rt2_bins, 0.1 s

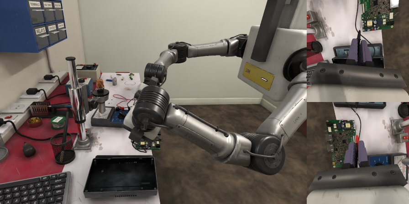R 625 156 89, 32 64 -70, 93 -5 38, 7. L 651 292 91, 17 -50 -85, -86 35 -37, 7. Base. Camera 671 746 438, -13 -88 -45, -99 12 5

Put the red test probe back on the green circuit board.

0 128 131 127 134 137 120 255 129 126 126 126 138 139 255 128 128 128
